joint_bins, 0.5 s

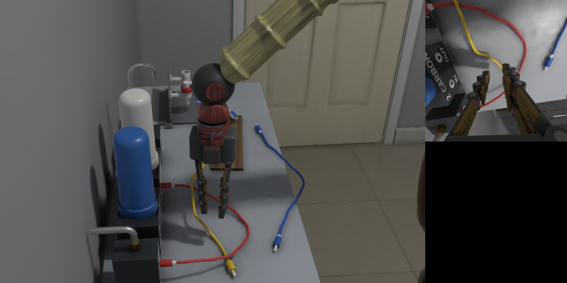R joints 16 42 22 68 8 46 -80, 727 -175 949, 5 9 -99, -85 53 0, 25. Torso joints 317. Camera 1125 622 1717, -37 -74 -56, -89 45 -1

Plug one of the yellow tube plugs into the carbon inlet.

121 132 131 127 128 128 74 49 128
